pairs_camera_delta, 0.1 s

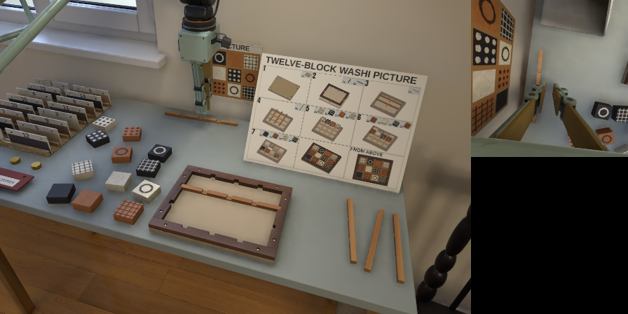R -100 -163 1091, -1 79 62, -26 59 -76, 19. Camera 614, 3 -80 -60

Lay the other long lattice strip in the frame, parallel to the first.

position x=-8 y=-12 z=+36 rotation rx=+1.7 ry=+0.2 rz=-0.3
